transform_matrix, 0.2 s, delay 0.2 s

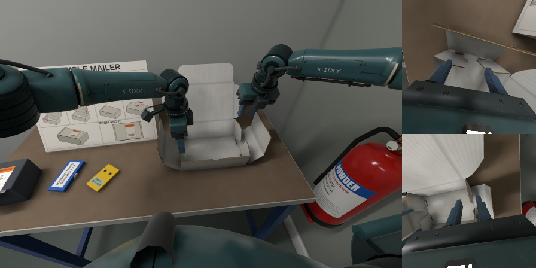R 536 -263 945, 29 7 -95, -6 -99 -9, 32. L 505 -26 890, 2 -1 -100, 100 -5 2, 76. Base. Head -11 45. Camera 105 -15 1306, 70 -14 -70, -20 -98 0
right matrix: 0.955 -0.059 0.291 0.536 -0.082 -0.994 0.070 -0.263 0.285 -0.091 -0.954 0.945; gripper: 0.032
left matrix: 0.050 0.999 0.023 0.505 0.999 -0.049 -0.007 -0.026 -0.006 0.024 -1.000 0.890; gripper: 0.076
base: 0.000 0.000 0.000
head: -0.200 0.780

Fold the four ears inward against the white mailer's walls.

right matrix: 0.909 -0.061 0.412 0.515 -0.162 -0.963 0.214 -0.332 0.384 -0.261 -0.886 0.955; gripper: 0.058
left matrix: 0.053 0.999 0.001 0.509 0.999 -0.053 -0.001 -0.024 -0.001 0.001 -1.000 0.871; gripper: 0.063
